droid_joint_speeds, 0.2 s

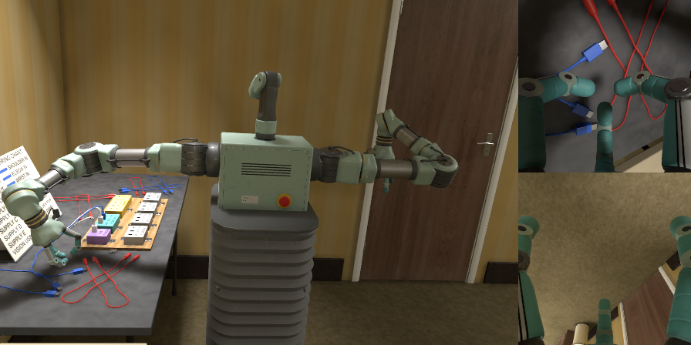R joints 97 100 -68 128 -133 150 150, 232 -473 274, 0 0 -100, 100 0 0, 142, tips 0 -82 147, 71 41 147, -71 41 147. L joints 76 68 116 90 -61 -123 2, -41 589 74, 22 -43 -88, 41 -78 48, 24, tips 0 20 132, 17 -10 133, -17 -10 133. Torso joints 311. Base. Camera -1246 154 719, 96 -11 -27, -9 -99 7

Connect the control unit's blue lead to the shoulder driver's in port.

[0.00, 0.00, 0.00, 0.00, 0.00, 0.00, 0.00, 0.00, 0.000, 0.000, 0.000, 0.000, 0.000, 0.000, 0.000, 0.000, 0.000, -0.03, 0.02, 0.07, -0.03, -0.03, 0.06, -0.02, 0.83, 0.000, 0.000, 0.000, 0.000, 0.000, 0.000, 0.000, 0.000, 0.000, 0.000, 0.000, 0.000, 0.00]
